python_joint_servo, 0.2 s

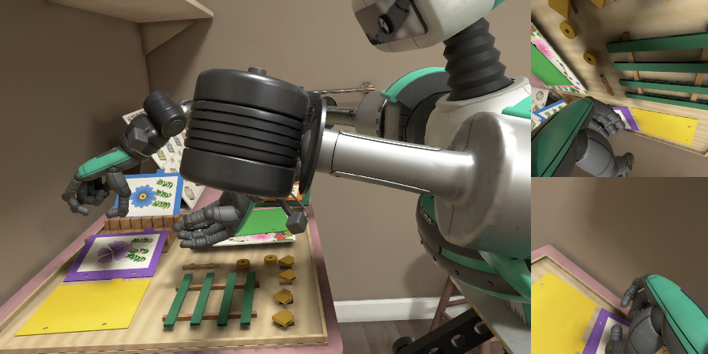R joints 108 49 -84 98 55 -66 53, 676 -173 132, 18 -1 -98, 98 4 18, 16, tips 17 25 107, 17 68 107, 6 44 74, -10 40 66, -21 39 59. L joints 121 0 -104 107 45 -77 -24, 517 -134 110, 96 23 -18, -2 67 74, 36, tips 15 -21 124, 21 -73 125, 4 -73 125, -12 -73 121, -27 -75 109. Torso joints 132. Base. Camera 343 558 385, 4 -97 -26, -100 -3 -7
right.servo_j([1.888, 0.847, -1.472, 1.711, 0.965, -1.150, 0.923])
right.gripper.move(0.016)
right.move_thumb(0.017, 0.025, 0.107)
right.move_index(0.017, 0.068, 0.107)
right.move_middle(0.006, 0.044, 0.074)
right.move_ring(-0.010, 0.040, 0.066)
right.move_little(-0.021, 0.039, 0.059)
left.servo_j([2.119, 0.008, -1.814, 1.865, 0.790, -1.351, -0.426])
left.gripper.move(0.036)
left.move_thumb(0.015, -0.021, 0.124)
left.move_index(0.021, -0.073, 0.125)
left.move_middle(0.004, -0.073, 0.125)
left.move_ring(-0.012, -0.073, 0.121)
left.move_little(-0.027, -0.075, 0.109)
torso.move(0.132)
base.move(0.000, 0.000, 0.000)

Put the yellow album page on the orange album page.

right.servo_j([1.827, 0.800, -1.502, 1.652, 1.015, -1.164, 0.913])
right.move_thumb(0.017, 0.025, 0.106)
right.move_middle(0.006, 0.044, 0.075)
right.move_ring(-0.010, 0.041, 0.065)
right.move_little(-0.021, 0.040, 0.059)
left.servo_j([2.116, 0.008, -1.817, 1.864, 0.788, -1.349, -0.425])
left.move_ring(-0.013, -0.074, 0.121)
torso.move(0.133)
